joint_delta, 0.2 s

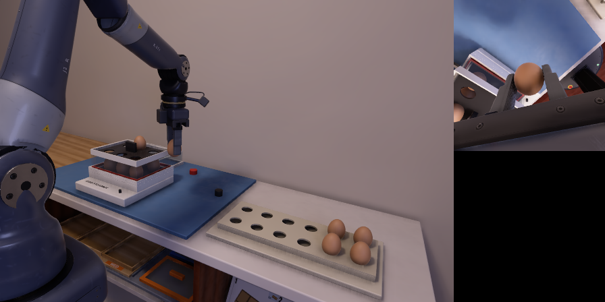R joints -3 29 86 0 65 36, 502 25 178, 0 -1 -100, -53 -84 1, 40. Torso joints 547. Base. Camera -139 -481 426, 85 44 -29, 48 -88 6

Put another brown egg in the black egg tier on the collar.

R422490488500522568494 B500500500
